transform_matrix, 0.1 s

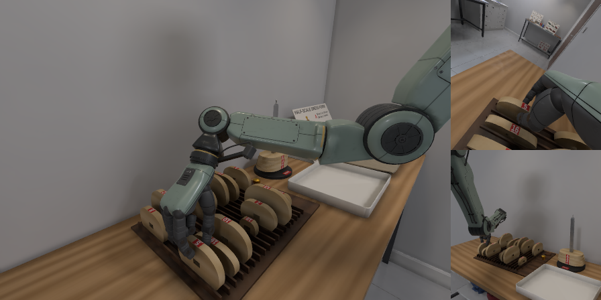R 543 310 96, -17 2 -99, 12 99 0, 11, tips 20 35 148, 21 78 150, 8 52 90, -13 49 80. Camera 285 552 416, 57 -76 -31, -81 -59 -2
matrix: -0.978 0.115 -0.171 0.543 0.113 0.993 0.022 0.310 0.173 0.002 -0.985 0.096; gripper: 0.011; thumb: 0.020 0.035 0.148; index: 0.021 0.078 0.150; middle: 0.008 0.052 0.090; ring: -0.013 0.049 0.080

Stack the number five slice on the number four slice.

gripper: 0.005; thumb: 0.020 0.039 0.148; index: 0.021 0.073 0.150; ring: -0.013 0.049 0.079
